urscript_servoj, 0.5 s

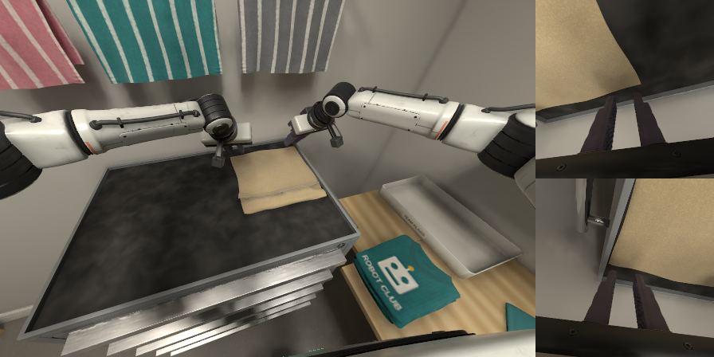R joints 90 38 -94 79 76 -50 -151, 696 -175 1005, 58 23 -78, -32 95 4, 27. L joints 94 15 -100 78 61 -63 -111, 668 26 1007, 62 -8 -78, 9 100 -3, 27. Torso joints 402. Base. Head -8 45. Camera 151 -11 1373, 70 -10 -71, -14 -99 0
servoj([1.5783, 0.6595, -1.6442, 1.3715, 1.3250, -0.8766, -2.6411]) # right
rq_move(202) # right
servoj([1.6463, 0.2623, -1.7380, 1.3684, 1.0628, -1.0985, -1.9398]) # left
rq_move(202) # left
set_torso([0.402])
set_base([0.000, 0.000, 0.0000])
set_head([-0.1392, 0.7868])

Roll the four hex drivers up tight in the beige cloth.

servoj([1.5591, 0.6485, -1.6427, 1.3406, 1.3261, -0.8298, -2.7448]) # right
servoj([1.6332, 0.2746, -1.7506, 1.3568, 1.0442, -1.0383, -2.0246]) # left
set_base([0.000, 0.000, 0.0005])
set_head([-0.1392, 0.7839])
